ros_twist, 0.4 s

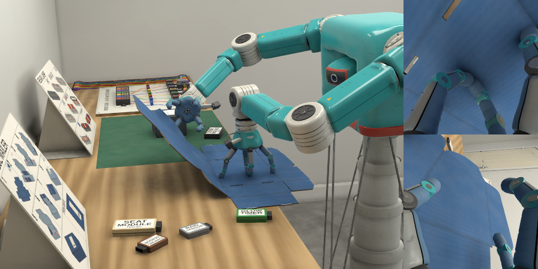R 572 -81 943, 22 97 -6, 75 -13 65, 95, tips 0 -54 123, 54 0 123, 0 54 123, -58 0 122. L 412 85 812, -3 2 -100, 100 2 -3, 126, tips 0 77 121, 5 0 120, 0 -67 122, -5 0 120. Base. Camera 713 1724 1372, -10 -96 -26, -99 12 -4

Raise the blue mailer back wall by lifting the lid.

right_twist: {linear: {x: -0.148, y: -0.010, z: 0.043}, angular: {x: -0.27, y: -0.95, z: 0.41}}
right_gripper: {position: 0.096}
right_thumb: {thumb_x: 0.000, thumb_y: 0.000, thumb_z: 0.000}
right_index: {index_x: 0.000, index_y: 0.000, index_z: 0.000}
right_middle: {middle_x: 0.000, middle_y: 0.000, middle_z: 0.000}
right_ring: {ring_x: 0.006, ring_y: 0.000, ring_z: 0.000}
left_twist: {linear: {x: 0.000, y: 0.000, z: 0.000}, angular: {x: 0.00, y: 0.00, z: 0.00}}
left_gripper: {position: 0.107}
left_thumb: {thumb_x: 0.000, thumb_y: -0.024, thumb_z: 0.004}
left_index: {index_x: -0.013, index_y: 0.000, index_z: -0.006}
left_middle: {middle_x: 0.000, middle_y: 0.003, middle_z: 0.000}
left_ring: {ring_x: 0.019, ring_y: 0.000, ring_z: -0.008}
cmd_vel: {linear: {x: 0.000, y: 0.000}, angular: {z: 0.000}}
